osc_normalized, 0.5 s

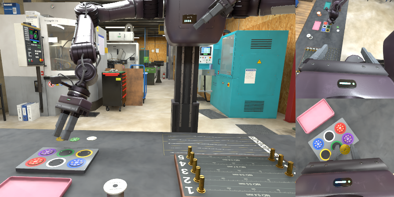R 530 -473 58, 44 -27 -86, -51 -86 0, 35. L 305 -17 428, 5 -73 -68, -100 -6 -1, 110. Camera 1062 -185 277, -98 -4 -19, -4 100 1

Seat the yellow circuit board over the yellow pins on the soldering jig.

[0.173, 0.454, -0.094, 0.002, 0.000, 0.014, 0.46, 0.003, 0.004, -0.001, 0.000, 0.000, 0.000, -1.00]
